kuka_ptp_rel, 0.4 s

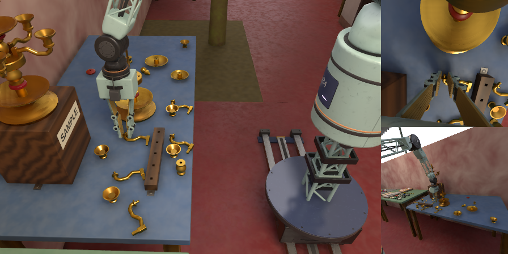R joints -5 64 91 13 25 -97, 877 106 28, 1 10 -100, -100 0 -1, 21. Torso joints 217. Base. Camera 595 912 784, 3 -74 -67, -100 -4 0

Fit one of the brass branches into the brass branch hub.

PTP_REL {A1 0.01, A2 -2.30, A3 1.18, A4 -1.32, A5 1.23, A6 4.84}
GRIP(0.3)
